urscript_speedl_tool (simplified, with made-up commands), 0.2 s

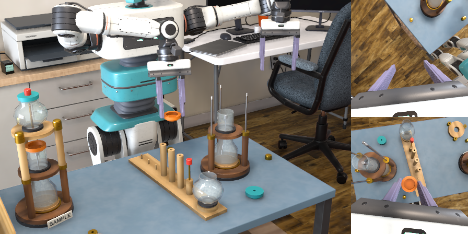R -23 587 1436, 4 97 -26, -98 -1 -19, 54. L 354 521 1697, 0 100 1, -100 0 7, 100. Base. Camera 779, -1 39 92, 100 2 0

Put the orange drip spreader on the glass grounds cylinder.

right: speedl(in_tool([0.038, -0.203, -0.099, 0.00, 0.00, 0.00]), a=5)
right: rq_move(165)
left: speedl(in_tool([0.000, 0.000, 0.000, 0.00, 0.00, 0.00]), a=5)
left: rq_move(57)
set_base([0.000, 0.000, 0.00])
